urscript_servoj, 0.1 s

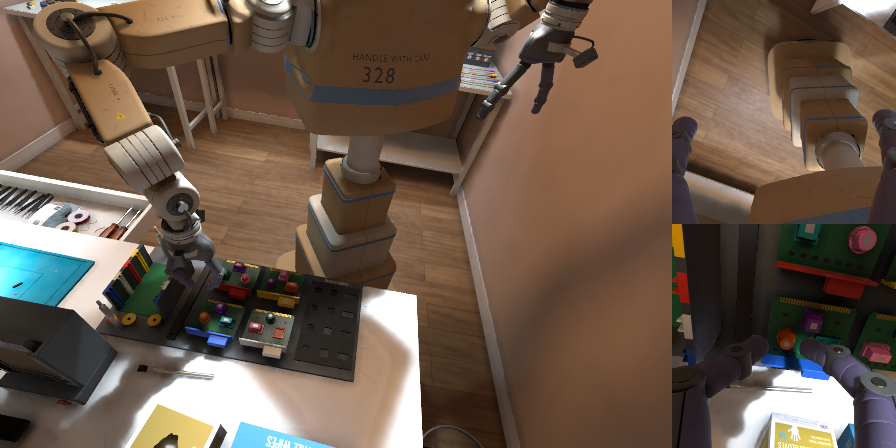R joints 59 82 -84 106 -63 -13 44, 272 -505 108, 7 -2 -100, 40 92 1, 23, tips 0 -20 146, 0 19 147. L joints 144 20 -103 119 -69 46 -78, 281 144 438, 0 0 -100, 0 -100 0, 126, tips 0 75 146, 0 -74 147. Torso joints 566. Base. Camera 682 -431 689, -61 33 -72, 38 92 11
servoj([1.0326, 1.4336, -1.4706, 1.8479, -1.1035, -0.2334, 0.7671]) # right
rq_move(209) # right
set_thumb([0.000, -0.020, 0.146]) # right
set_index([0.000, 0.019, 0.147]) # right
servoj([2.5058, 0.3419, -1.7997, 2.0713, -1.1995, 0.8046, -1.3589]) # left
rq_move(0) # left
set_thumb([0.000, 0.075, 0.146]) # left
set_index([0.000, -0.074, 0.147]) # left
set_torso([0.566])
set_base([0.000, 0.000, 0.0000])

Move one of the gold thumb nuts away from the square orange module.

servoj([1.0144, 1.4933, -1.4406, 1.7244, -1.0964, -0.1900, 1.0414]) # right
rq_move(210) # right
servoj([2.5058, 0.3414, -1.8004, 2.0706, -1.1999, 0.8043, -1.3601]) # left
